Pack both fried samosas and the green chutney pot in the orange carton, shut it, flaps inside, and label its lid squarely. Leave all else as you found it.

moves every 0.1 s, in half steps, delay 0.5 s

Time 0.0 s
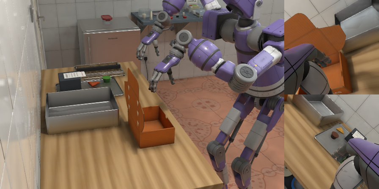C525 R509649695500600500416500446096t515488623i521606624m504606625r487607622e573546732 L520646585500600500584500554096t515512623i521394624m504394625r487393622e600629563

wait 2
Li501500500r500511501
Li502500500m501500500r500542494
Lm502500500r502564467
Li502500500r503552448
Lr503524455
Lr501503475
Lr500500492
Lr500500496
hold
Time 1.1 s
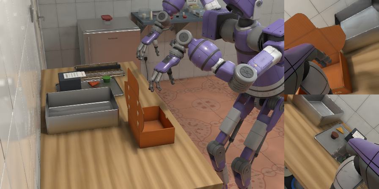C525 R509649695500600500416500446096t515488623i521606624m504606625r487607622e573546732 L520646585500600500584500554096t515512623i523395624m505394625r488436614e600629563

Ri501500500r500489501
Ri502500500m501500500r500458494
Rm502500500r502436467
Rm502500500r503448447
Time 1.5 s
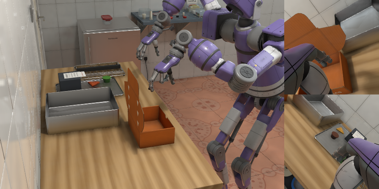C525 R509649695500600500416500446096t515488623i521606624m504606625r487607622e573546732 L520646585500600500584500554096t515512623i524395624m506394625r490460568e600629563

Ri501500500r502477457
Rr501496478
Rr500499493
Rr500500495
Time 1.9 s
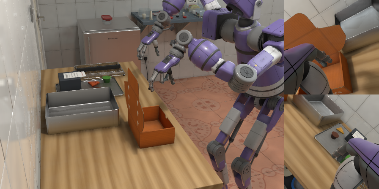C525 R509649695500600500416500446096t515488623i522605624m504606625r487578620e573546732 L520646585500600500584500554096t515512623i524395624m506394625r490460566e600629563

Rr500501496 B501500497
B503499491
B505497482
B508496472
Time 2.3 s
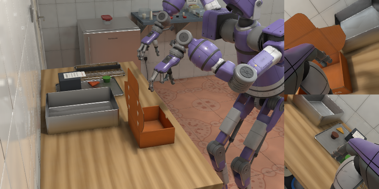C525 R509649695500600500416500446096t515488623i524605624m506606625r490540571e573546732 L520646585500600500584500554096t515512623i524395624m506394625r490460566e600629563

B511495463
B514494454
B516493446
B517492439
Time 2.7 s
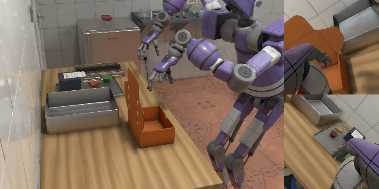C525 R509649697500600500415500448096t515488623i524605624m506606625r490540566e573546733 L518646587500600500585500552096t515512623i524395624m506394625r490460566e598629563

B519490434
B521489429
B522489425
B522489423
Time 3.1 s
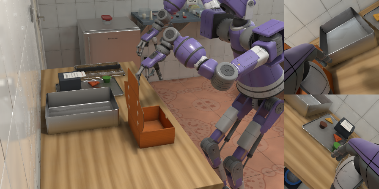C525 R508649713500600500409500459096t515488623i524605624m506606625r490540566e576546740 L504646602500600500591500542096t515512623i524395624m506394625r490460566e583629568

B522489422
B523488419
B522488421
B522489422
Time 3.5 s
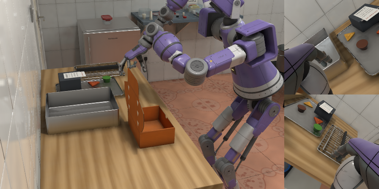C525 R512649739500600500402500478096t515488623i524605624m506606625r490540566e583546751 L485646632500600500598500522096t515512623i524395624m506394625r490460566e555629581

B522489424
B521490430
B520491432
B518492438
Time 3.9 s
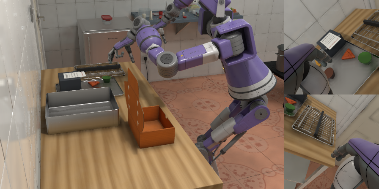C525 R522649768500600500400500502096t515488623i524605624m506606625r490540566e595546762 L470646670500600500600500498096t515512623i524395624m506394625r490460566e527629604

B515492446
B513493454
B511495462
B509496471
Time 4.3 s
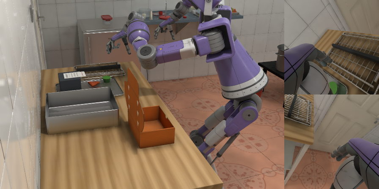C525 R538649792500600500403500525096t515488623i524605624m506606625r490540566e608546770 L466646709500600500597500475096t515512623i524395624m506394625r490460566e506629632

B506497479
B503499489
hold
hold
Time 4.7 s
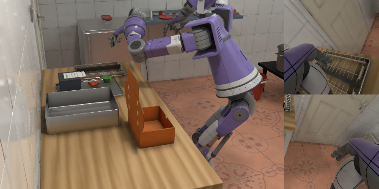C525 R553649807500600500408500540096t515488623i524605624m506606625r490540566e618546774 L468646736500600500592500460096t515512623i524395624m506394625r490460566e494629655

hold
hold
hold
L492506482500484500500t500495501i500508501m500505500
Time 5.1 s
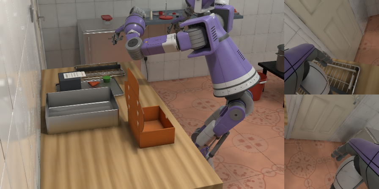C525 R558649811500600500411500545096t515488623i524605624m506606625r490540566e623546775 L470646745500600500589500455096t515512623i524395624m506394625r490460566e491629664

L484512464500470500500t500490501i500514501m500511500
L483514457500466500500t500489501i500514501m500512500
L483514457500464500500t500487500i500505500m500512500
L483514460500464500500t500495500i500504500m500505500
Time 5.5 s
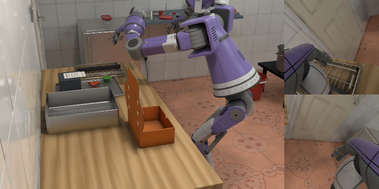C525 R558649810500600500411500545096t515488623i524605624m506606625r490540566e623546775 L470646744500600500589500455096t515512623i524395624m506394625r490460566e491629664

L483514460500466500500t500495500m500505500
L484514458499466501500t500492501i500505500m500504500e495496482
L484514458497464500500t500498500i500501500m500502500e491484481
L481514458499464499500t500494500i500502500m500503500e488476478
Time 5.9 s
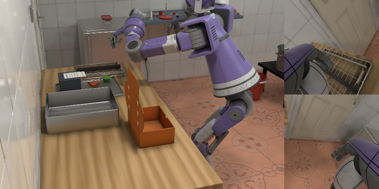C525 R558649810500600500411500545096t515488623i524605624m506606625r490540566e623546775 L466648737500600500597500475080t515502624i524409626m506405625r490460566e491631662

L483514460500466500500t500502500i500499500m501500500e486468474
L483514457500464500500t500502500e486458471
L483514457500464500500m500499500e489458476
L481514458500464500500e491460481
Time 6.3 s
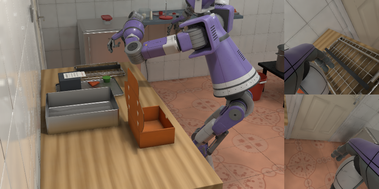C525 R558649810500600500411500545096t515488623i524605624m506606625r490540566e623546775 L463651727499600500600501502066t515493625i524413626m506412625r490460566e490632658

L481514458500466500500e492466482
L483512457499466499500e495472485
L484512458499464499500e497474486
L483514460500464500500e497474489
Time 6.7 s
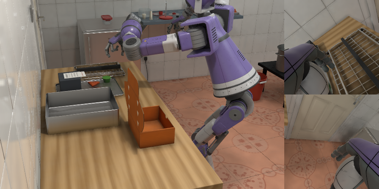C525 R558649810500600500411500545096t515488623i524605624m506606625r490540566e623546774 L459655718500600500596500529066t515494625i524412626m507412625r490460566e488625653

L481516458500464500500e498480487
L481512458500466500500e498484490
L484516458500466500500e498488490
L484522458500464500500e500496489
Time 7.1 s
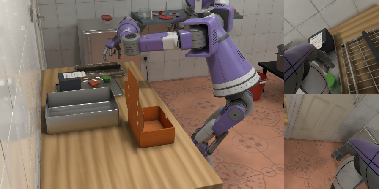C525 R558649810500600500411500545096t515488623i524605624m506606625r490540566e623546775 L455657709500600500584500554067t515494625i524412626m506412625r490460566e486618649

L484530461500466500500e501504490
L486548468499474499500e501504496
L491558478499482499500e501502499
L495536490500492500500e500500500
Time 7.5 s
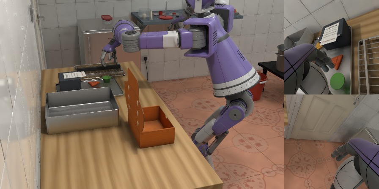C525 R558649810500600500411500545096t515488623i524605624m506606625r490540566e623546775 L451661700500600500567500574067t515494625i524412626m506412625r490460566e486614646

L500512497
hold
hold
L500514500e500498503
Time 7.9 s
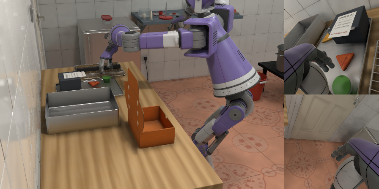C525 R558649810500600500411500545096t515488623i524605624m506606625r490540566e623546775 L448669692500600500548500587067t515494625i524412626m506412625r490460566e486613644

L501528499e500496503
L503532500e500502506
L501528501
L500522500
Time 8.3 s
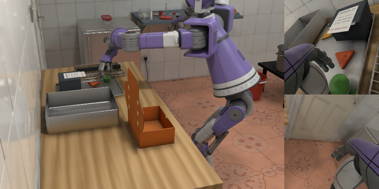C525 R558649810500600500411500545096t515488623i524605624m506606625r490540566e623546774 L448672691500600500546500589067t515494625i524412626m506412625r490460566e485614644

L500514500t500498500i500502500m500503500
L500508500t500493500i500507500m500508500
L500504500t500489500i500511500m500512500
Lt500489500i500511500m500512500
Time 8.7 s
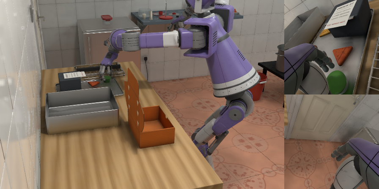C525 R558649810500600500411500545096t515488623i524605624m506606625r490540566e623546775 L448678691500600500547500589067t515494625i524412626m506412625r490460566e486613645

Lt500490500i500512500m500512500
L500500500t500490500i500508500m500505500
Lt500495500i500506500m500505500
Rt500503501i500494501m500497500 L500496500t500498499i499502499m500501499
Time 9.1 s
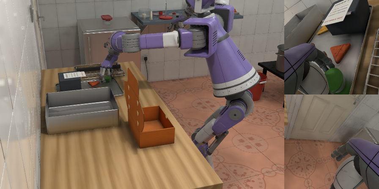C525 R558649810500600500411500545096t515488623i524605624m506606625r490540566e623546775 L448681691500600500547500588060t515491625i524416626m506417625r490460566e486615646

Rt500508501i500489501m500492500 L500474500t501495499i499504499m500504499r500500498
Rt500512501i500486501m500488500 L500446500t501494499r500500497e497460497
Rt500511500i500488500m500488500 L500422500t501492499i500505499m500504499r500500497e498432496
Rt500511500i500489500m500488500 L502412491r500500497e502418491
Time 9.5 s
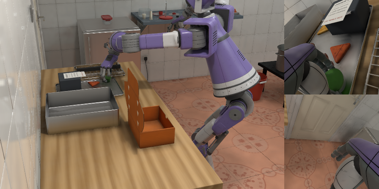C525 R558649810500600500411500545096t515488623i524605624m506606625r490540566e623546775 L448681691500600500547500588039t515482625i524427626m506428626r490460566e486615646

Rt500513500i500489500m500488500 L509420467500504500500e506432462
Rt500514500i500489500m500488500 L515438440500510500500m500504499r500500497e508456429
Rt500512500i500489500m500488500 L522466417499514499500e514476402
Rt500511500i500488500m500488500 L524486406500516500500
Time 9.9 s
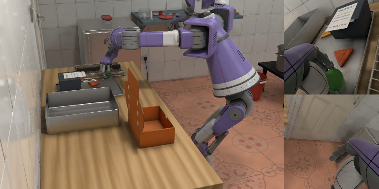C525 R558649810500600500411500545082t515498624i524592626m506597625r490540566e623546775 L448673691500600500547500588039t515482624i524428626m506429625r490460564e485611645

Rt500510500i500488500m500488500 L526498398500516500500r500499498
Rt500509500i500494500m500489500 L526498398499516499500
Rt500508500i500496500m500495500 L527498400499518499500
Rt500503500m500497500 L526500401500518500500r500499499
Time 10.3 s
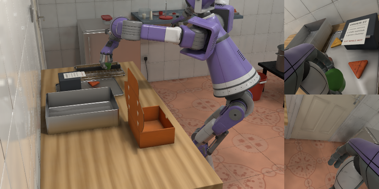C525 R558649810500600500411500545052t515513624i524579626m506582625r490540566e622546775 L450657682499600500551500586038t515482624i524428625m506429625r490460560e487597636

L526498401500516500500
Rt500504499i500497499m500496499r500500499 L526498401499516499500
Rt500502500i500500499m500499500r500500501 L527498400499516499500
Rr500500501 L527500400500516500500
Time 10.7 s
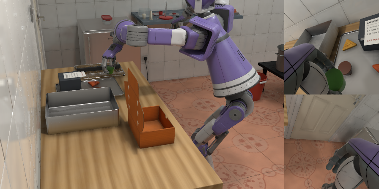C525 R558649810500600500411500545028t515524624i524567626m506567625r490540566e623546775 L456656660500600500562500579038t515482624i524428625m506429625r490459558e493597612

Ri500501500 L526500401500516500500
L524498406499516499500
Rr500500499 L515498443e565534470
L505500480
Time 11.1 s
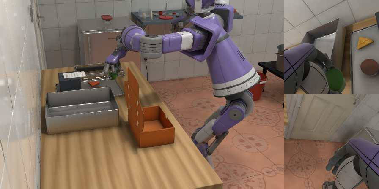C525 R558649810500600500411500545021t515528624i524564625m506564625r490540566e623546775 L462656638500600500572500570038t515482624i524428625m506429625r490458558e508603589

hold
hold
L500500500500500500500 B500500501
B502496507
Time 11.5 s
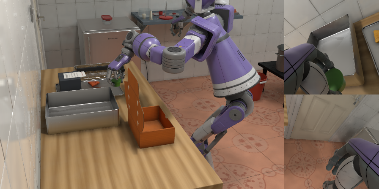C525 R558649810500600500411500545021t515528624i524565625m506565625r490540567e623546775 L468656617500600500579500561038t515482624i524428625m506429625r490458558e531612573

B506488517
B510480527
B512474535
B514471539
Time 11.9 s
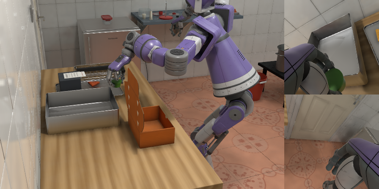C525 R558649810500600500411500545021t515528624i524565625m506565625r490540566e623546775 L468656617500600500579500561038t515482624i524428625m506429625r490458558e533614572

B514472538
B512476533
B508482525
B504490514
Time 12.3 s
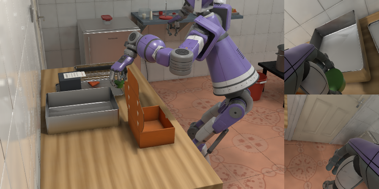C525 R550649814500600500408500539021t515528624i524565625m506565625r490540566e618546781 L472656615500600500576500565038t515482624i524428625m506429625r490458558e539614574

hold
hold
hold
hold
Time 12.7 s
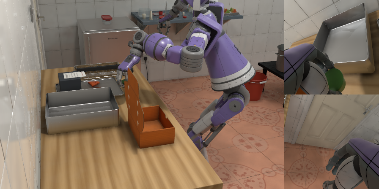C525 R536649821500600500404500529021t515528624i524565625m506565625r490540566e606546796 L479656615500600500568500573038t515482624i524428625m506429625r490458558e551614581

hold
hold
hold
L525502464500508500500
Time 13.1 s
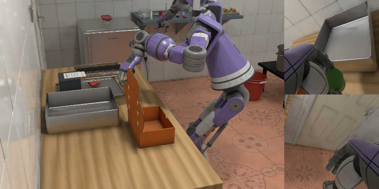C525 R534649821500600500404500528021t515528624i524565625m506565625r490540566e604546798 L481656614500600500567500574038t515482624i524428625m506429625r490458558e553614582

L552504429500514500500
L563504414500516500500
L562504413500518500500e624552513
L553504413500518500500e604544523
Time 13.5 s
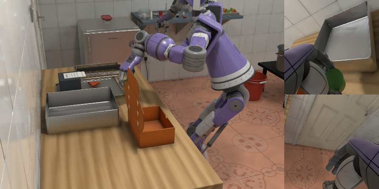C525 R534649822500600500404500528021t515528624i524565625m506565625r490540566e604546798 L481656615500600500567500574038t515482624i524428625m506429625r490458558e553614582

L547506410500516500500e592530525
L543506406500516500500e573518524
L540504401500518500500e556514522
L531504401500518500500e537508515
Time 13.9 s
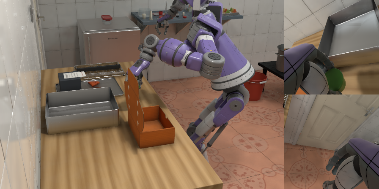C525 R534649822500600500404500528021t515528624i524565625m506565625r490540566e604546798 L491656600500600500574500567038t515482624i524428625m506429625r490458558e572622582

L527504397499518501500e522502509
L523504399497516500500e509498502
L520504407499516499500e493496496
L512502443
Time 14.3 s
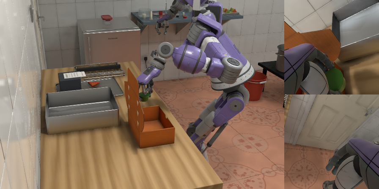C525 R534649822500600500404500528021t515528624i524565625m506565625r490540566e604546798 L501657580500600500582500557038t515482624i524428625m506429625r490458558e593629587

L503502481
hold
hold
Lt499493499r499499500
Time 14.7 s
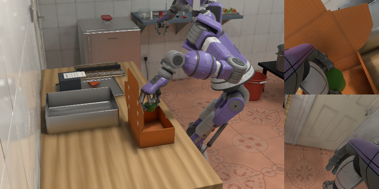C525 R534649822500600500404500528021t515528624i524565625m506565625r490540566e604546798 L507659557500600500589500546038t515482624i524428625m506429625r490458558e598630589

hold
L500516500
L499548501500502500500
L499568501
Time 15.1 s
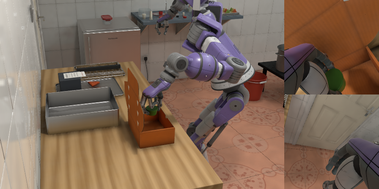C525 R534649822500600500404500528021t515528624i524565625m506565625r490540566e604546798 L508659552500600500590500543038t515482624i524428625m506429625r490458558e597629588

L499572499e502526510
L500562497e500530511
L500550500t501492499e505520510
L501536501t501496500i499502500m500502500
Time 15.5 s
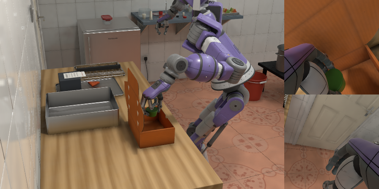C525 R534649822500600500404500528021t515528624i524565625m506565625r490540566e604546798 L508662552500600500590500543038t514482624i524428625m506429625r489457557e597630589

L500522500t500501500i500501500m500501500
L500510500i500499500m500499500
L500502500t500501500i500498500m500498500
Lt500502500i500497500m500497500
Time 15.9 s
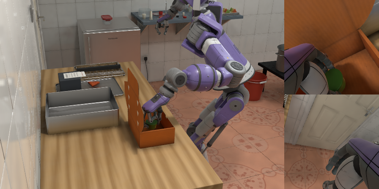C525 R534649822500600500404500528021t515528624i524565625m506565625r490540566e604546798 L508676552500600500591500542038t514482624i524428625m506429625r489457557e598635591

Lt500503500i500497500m500497500
Lt500508500i500491500m500490500r500501503
Lt500508500i500491500m500490500r500501505
Lt501504500r500501505
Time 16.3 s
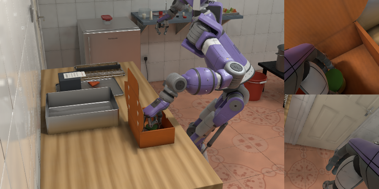C525 R534649822500600500404500528021t515528624i524565625m506565625r490540566e604546798 L508681552500600500591500542041t514483624i524427626m506428626r489457557e598636591

Lr501501505
L500478500
L500440500r500501503
L499414504t500505500i500495500m500495500e498476490
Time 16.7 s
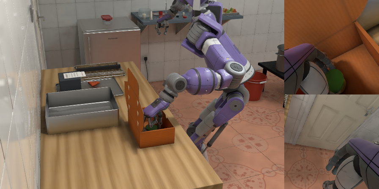C525 R534649822500600500404500528021t515528624i524565625m506565625r490540566e604546798 L508681552500600500591500542053t514488625i524421626m506421626r489458559e598636591

L499408510t500506500i500494500m500494500e495478490
L497414530500498500500e495476490
L494426557e500482494
L492440577500498500500
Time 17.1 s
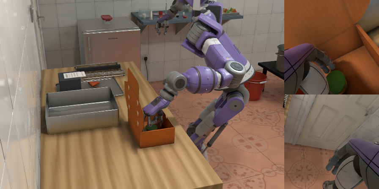C525 R534649822500600500404500528021t515528624i524565625m506565625r490540566e604546798 L508677552500600500591500542060t515491624i524416626m506416626r490459565e598636591

L492448585500496500500
L490452591501496499500
L487454591503496500500e478486488
L480460590503496500500e463490485
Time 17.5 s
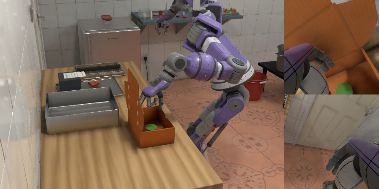C525 R534649822500600500404500528021t515528624i524565625m506565625r490540566e604546798 L508657557500600500590500543071t515496624i524410626m506411626r490460566e598630589

L467466592500496500500e447480478
L451478585500496500500e427470476
L437492578501496499500e413468477
L426504565501496499500e404466483
